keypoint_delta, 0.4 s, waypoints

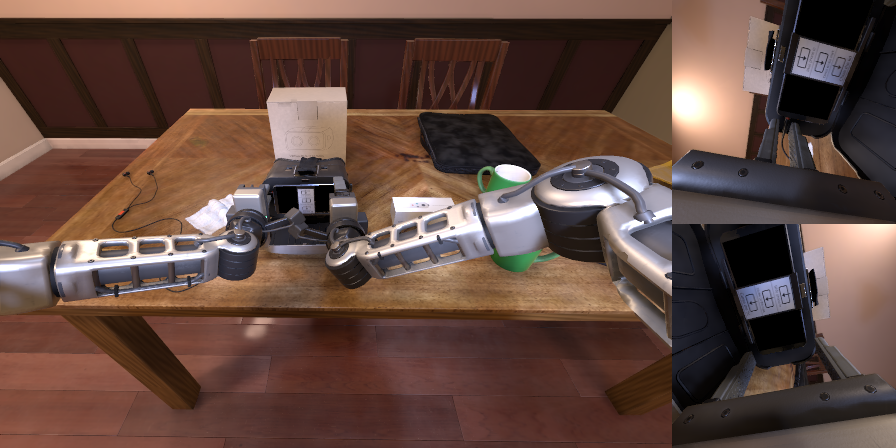R 5 371 494, -8 16 98, -1 -99 16, 83. L -151 354 496, -1 17 99, 0 99 -17, 15. Head -1 42. Camera 448, 0 66 75, 100 0 0

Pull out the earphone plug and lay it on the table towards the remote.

R500502509 L500501503500500500500500500 E501500
